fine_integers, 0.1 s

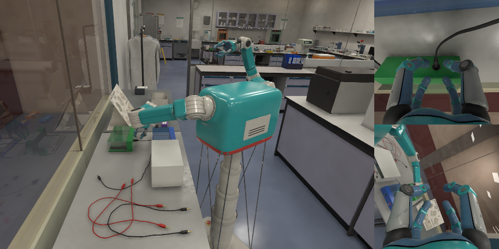R 339 -122 651, 13 97 -21, 95 -6 32, 39, tips 0 -27 123, 26 0 123, 0 26 123, -26 0 123. L 544 331 92, 20 31 -93, -95 -18 -27, 40, tips 0 26 123, 27 0 123, 0 -27 123, -27 0 123. Base. Camera -755 919 813, 72 -55 -41, -59 -81 5
33880,-12210,65129,-12901,-15717,-13990,3933,0,-2660,12288,2611,0,12313,0,2613,12313,-2613,0,12313,54402,33138,9153,-21577,17196,519,3976,0,2642,12311,2665,0,12296,0,-2674,12280,-2683,0,12301,0,0,0

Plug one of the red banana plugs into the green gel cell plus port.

33855,-12152,65140,-12899,-15728,-13997,4001,0,-2678,12292,2684,0,12329,0,2684,12329,-2685,0,12329,53953,36234,11398,-20703,18369,283,3927,0,2611,12316,2704,0,12315,0,-2693,12293,-2694,0,12311,2,2,-1
